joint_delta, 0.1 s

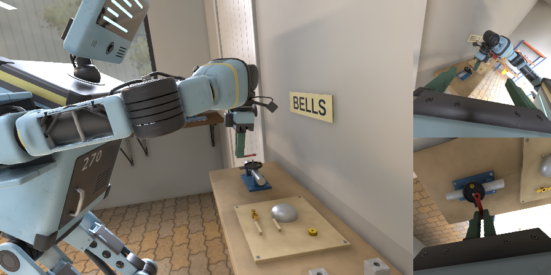R joints 124 6 -87 70 -80 100 53, 534 0 101, -13 -3 -99, 21 -98 0, 8. L joints 20 68 36 137 -60 47 -2, 402 256 267, 51 -84 -19, -76 -55 35, 110. Torso joints 378. Base. Camera 558 -683 315, -16 96 -23, 98 13 -13

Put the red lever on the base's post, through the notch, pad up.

R495492497499496494506497 B500500500
